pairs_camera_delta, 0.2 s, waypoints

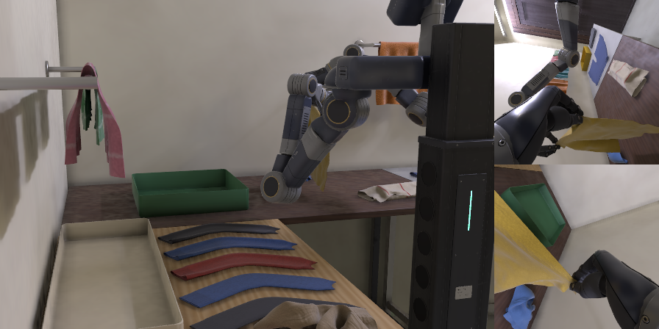R 212 -225 1980, -23 75 61, -96 -10 -25, 0, tips 14 40 125, 20 50 126, 4 49 126, -13 47 122, -28 49 109. L 268 -139 1761, -1 54 84, -93 31 -20, 0, tips 14 -45 125, 21 -56 127, 4 -47 126, -13 -47 121, -28 -49 109. Base. Camera 468, 0 -98 -19

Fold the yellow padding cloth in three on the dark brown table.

R: position x=+0 y=+0 z=+0 thumb thumb_x=+3 thumb_y=+21 thumb_z=-8 index index_x=+0 index_y=-11 index_z=-4 middle middle_x=+1 middle_y=-7 middle_z=-3 ring ring_x=+0 ring_y=+0 ring_z=+0 little little_x=+0 little_y=+0 little_z=+0 | L: position x=+0 y=+0 z=+0 thumb thumb_x=+2 thumb_y=-21 thumb_z=-8 index index_x=-1 index_y=+15 index_z=-6 middle middle_x=+1 middle_y=+5 middle_z=-3 ring ring_x=+0 ring_y=+0 ring_z=+0 little little_x=+0 little_y=+0 little_z=+0 | base forward=+0 left=+0 turn_left=+0.0
